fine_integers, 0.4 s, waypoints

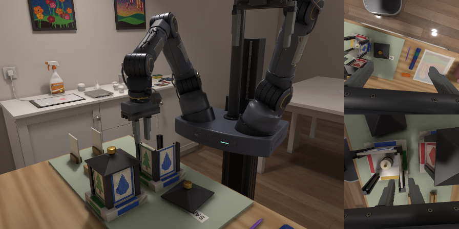R 553 -40 159, 0 0 -100, 98 -20 0, 26. L 455 267 448, 0 0 -100, 0 100 0, 110. Base. Camera 1089 487 479, -75 -58 -31, -60 80 -1
55328,-4033,15896,-24318,-19880,79,2596,45524,26672,44793,-2,-31394,22,11000,0,0,0

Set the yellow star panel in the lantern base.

53804,-18603,16025,-24300,-19860,37,2597,45525,26583,44812,0,-31406,4,11000,10,7,1
